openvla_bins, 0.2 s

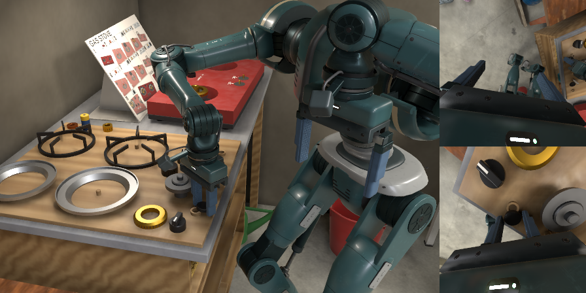R -35 131 918, 1 88 48, -63 -37 68, 40. L 167 33 597, 0 87 49, -64 -37 67, 110. Base. Camera 586, 0 -88 -48

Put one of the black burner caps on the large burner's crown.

128 128 128 128 128 129 0 128 128 128 128 128 128 255 128 128 128
